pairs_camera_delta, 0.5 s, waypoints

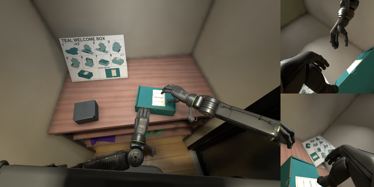R 135 15 617, -48 14 87, -61 -76 -21, 40, tips 13 13 105, 18 66 106, 3 65 105, -11 66 102, -23 68 92. L 28 114 613, 11 -36 93, -19 91 37, 50, tips 13 -8 104, 18 -70 105, 3 -71 105, -11 -71 102, -23 -73 92. Base. Head 3 54. Camera 1507, 0 -58 -81

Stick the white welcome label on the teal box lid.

done
